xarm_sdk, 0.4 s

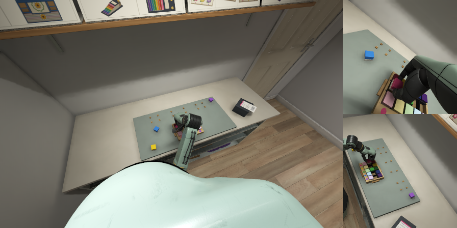R 452 -277 83, 0 0 -100, 99 -15 0, 15, tips 19 32 148, 21 78 150, 8 54 76, -13 52 67. Base. Camera 96 -34 787, 54 -28 -79, -46 -89 0
arm.set_servo_cartesian([452.0, -276.7, 83.4, 180.0, 0.2, 81.7])
arm.set_gripper_position(108)
arm.move_thumb(19.4, 32.5, 148.5)
arm.move_index(20.8, 78.2, 150.0)
arm.move_middle(8.0, 54.2, 76.0)
arm.move_ring(-13.4, 51.5, 67.4)
base.move(0.0, 0.0, 0.0)

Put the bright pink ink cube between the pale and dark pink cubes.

arm.set_servo_cartesian([452.1, -277.0, 74.6, 180.0, 0.2, 80.7])
arm.set_gripper_position(2)
arm.move_thumb(21.4, 45.5, 145.5)
arm.move_index(22.5, 66.2, 146.9)
arm.move_middle(8.0, 53.4, 76.7)
arm.move_ring(-13.4, 50.7, 67.9)
base.move(-0.1, 0.0, 0.0)
